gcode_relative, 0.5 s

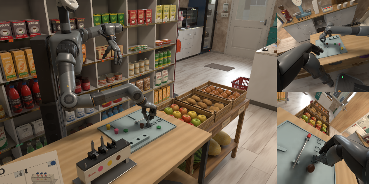R 523 -355 931, 1 0 -100, 94 35 0, 4, tips 16 35 123, 24 57 125, 6 55 124, -13 40 64. L 320 -35 1220, -37 -12 -92, -69 69 19, 96, tips 17 13 122, 29 -106 123, 6 -107 125, -18 -107 121. Base. Camera 259 -1512 1616, 16 90 -40, 99 -17 0

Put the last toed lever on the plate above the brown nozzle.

T1 G91 G1 X-0.9 Y0.0 Z24.8 A0.0 B0.0 C0.0 S0.0
T1 M100 (thumb) -0.3 -0.9 -0.1
T1 M100 (ring) -0.1 0.1 -5.2
